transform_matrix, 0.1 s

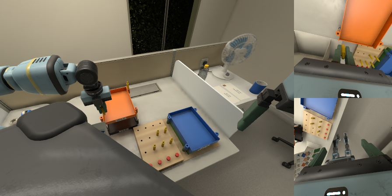R 347 -116 455, 0 0 -100, 0 -100 0, 110. L 317 414 231, 0 1 -100, 79 -61 0, 13. Base. Head 32 44. Camera 130 44 656, 61 38 -69, 53 -85 0
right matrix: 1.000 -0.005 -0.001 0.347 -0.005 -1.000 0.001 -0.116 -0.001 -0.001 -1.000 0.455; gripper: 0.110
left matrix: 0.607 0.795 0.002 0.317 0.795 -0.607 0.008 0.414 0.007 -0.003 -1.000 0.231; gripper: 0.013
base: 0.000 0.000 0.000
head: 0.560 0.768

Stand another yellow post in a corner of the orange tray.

right matrix: 1.000 -0.005 -0.001 0.347 -0.005 -1.000 0.000 -0.116 -0.001 0.000 -1.000 0.455
left matrix: 0.607 0.795 -0.003 0.313 0.795 -0.607 0.015 0.446 0.010 -0.011 -1.000 0.214; gripper: 0.000
